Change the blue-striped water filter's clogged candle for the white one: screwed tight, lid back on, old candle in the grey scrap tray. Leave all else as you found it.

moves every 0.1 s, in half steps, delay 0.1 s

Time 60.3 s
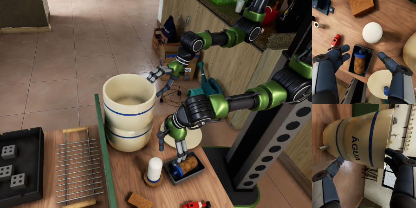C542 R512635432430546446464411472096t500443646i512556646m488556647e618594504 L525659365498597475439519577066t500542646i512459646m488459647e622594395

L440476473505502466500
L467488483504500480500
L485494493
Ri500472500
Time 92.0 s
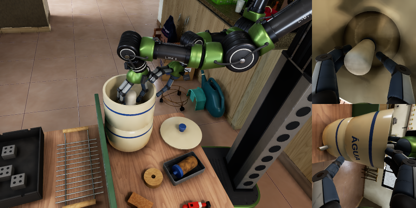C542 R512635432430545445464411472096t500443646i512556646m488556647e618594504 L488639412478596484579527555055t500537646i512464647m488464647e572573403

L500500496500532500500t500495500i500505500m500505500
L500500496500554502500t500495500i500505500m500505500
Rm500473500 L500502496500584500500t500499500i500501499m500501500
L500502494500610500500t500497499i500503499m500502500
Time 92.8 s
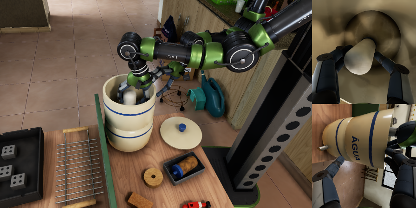C542 R512635432430545445464411472096t500443646i512556646m488556647e618594504 L488639411472596503596528491047t500532645i512467647m488468646e572573403

L498500496498640500500
L496500496498640500500t500498500i500504499
L496500498498640500500
L496502498498642500500
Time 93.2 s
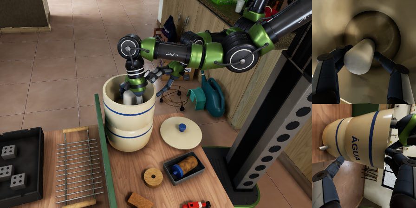C542 R512635432430545445465411472096t500443646i512556646m488556647e618594504 L488639410482596522561528426047t500531645i512467647m488468647e572573404

L496502500500642500500m500503499
L496502500500642500500
L496500500500630502500m500503499
L496500502500610502500
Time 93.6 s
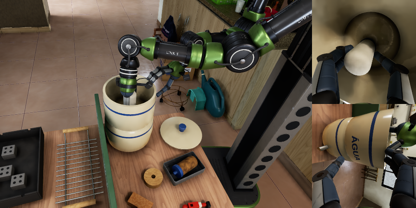C542 R512635432430545445465411472096t500443646i512556646m488556647e618594504 L487639410506596527482528406046t500531645i512468647m488468647e572573404

L496500502500578502500i500503500
L496502502500546502500i500502500
Ri500472501 L498502500
hold
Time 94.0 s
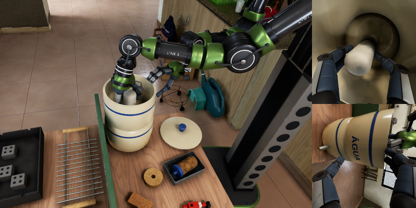C542 R512635432430545445464411472096t500443646i512556646m488556647e618594504 L487639410518596520438527427046t500531645i512468647m488468646e573574404

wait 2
Ri500471500 Lt500491498i500509498m500509498
L502502498502502500500t500479494i500517496m500518496
Lt500469488i500526492m500527492
L502502498502504500500t500470488i500526492m500527492
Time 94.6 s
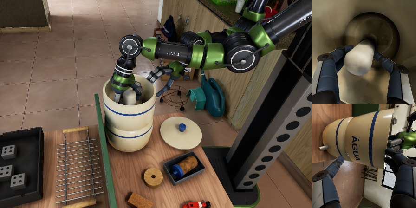C542 R512635432430545445465411472096t500443646i512556647m488556647e618594504 L487639411518596519435526428044t500530645i512469646m488468646e573574404

L500508500502508500500t500469488i500526492m500528492
L500514500502516500500t500470488m500528491
L500520500502530498500
L500524500502542498500
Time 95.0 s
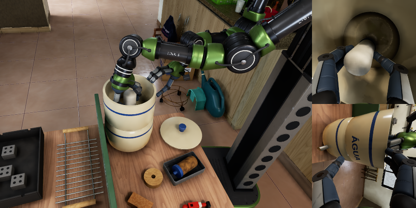C542 R513635432430545445465411472096t500443646i512556647m488556647e618594504 L487640410519597518432526431042t500528644i512469646m488469646e573574404

L500524500502536498500
L502524500502524500500
Lm500528492
hold
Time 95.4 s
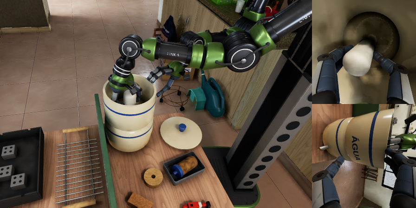C542 R513635432430546445464411472096t500443646i512556647m488556647e618594504 L486640411522596515421527445042t500527643i512468646m488468646e572573404

hold
Ri500471499 L504522500502516498500
L504522500500530498500
L504522500500530500500
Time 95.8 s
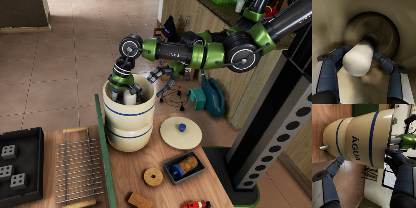C542 R513635432430546445464411472096t500443646i512556647m488556647e618594504 L486640411522596515420527447042t500527643i512468646m488467646e573573404

Ri500471499 L504522500
L504522500502510500500
hold
hold
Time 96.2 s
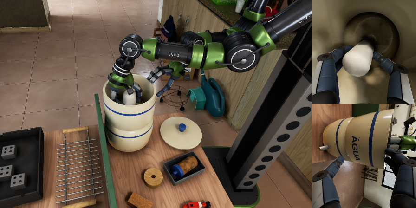C542 R513635432430546445464411472096t500443646i512556647m488556647e618594504 L486640411524596511414526455042t500527643i512468646m488468646e573573404

hold
L504522500502522498500
L504522500502534498500
L504522500502534500500
L504522498502526500500
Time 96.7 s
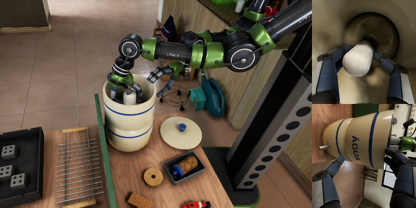C542 R513635432430546445465411471096t500443646i512556647m488556647e618594504 L486640411525596510411527462042t500527643i512468646m488468646e572573404

hold
hold
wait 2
L504510498502506500500t500485496i500514497m500515498
L502500498500502500500t500501500i500501500m500501500
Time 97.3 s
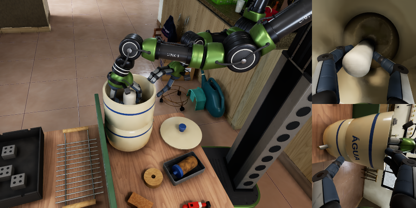C542 R513635432430546445465411471095t500443646i512556647m488556646e618594504 L486640411525597508410526466042t500526643i512468646m488467646e573573404

Rm500474500 L502498498t500501500i500499500m500499500
R503528506 L500496500t500502500i500497500m500498500
R503514506 L500480502502502500500t500503500i500496500m500497500
R503498506i500472499 L500460502502498500500t500510501i500492500m500493500
